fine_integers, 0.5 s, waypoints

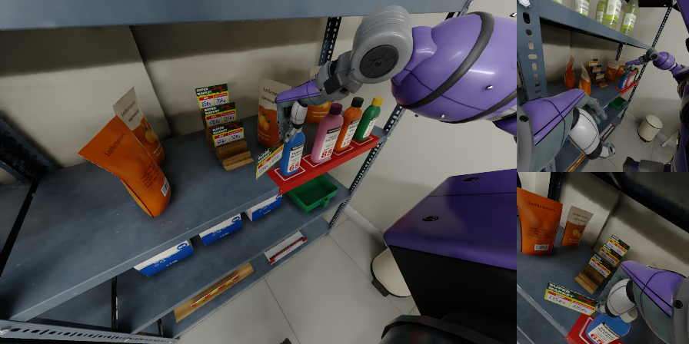R 428 -280 163, 6 10 -99, 98 18 8, 0, tips 15 39 125, 17 50 125, 6 44 66, -10 42 58. L 241 280 214, -41 -58 -71, -82 58 0, 46, tips 15 -16 124, 23 -78 126, 6 -77 125, -10 -40 66. Base. Head -31 44. Camera 157 -43 389, 61 -37 -70, -52 -85 0
42804,-28037,16302,-20008,-23986,-1805,0,1493,3914,12483,1688,4967,12500,617,4441,6597,-992,4207,5848,24139,28007,21398,11049,-21379,4587,4622,1491,-1624,12425,2323,-7754,12587,574,-7737,12515,-1003,-4042,6620,0,0,0,-5490,7733

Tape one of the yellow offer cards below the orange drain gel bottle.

37843,-38680,15668,-21624,-22212,-1763,0,1635,4787,12183,1752,4425,12318,617,4397,6387,-992,4302,5657,24144,28019,21404,11057,-21389,4579,4621,1502,-1592,12426,2364,-7815,12566,571,-7709,12508,-1005,-4041,6629,2,2,0,-5479,7733
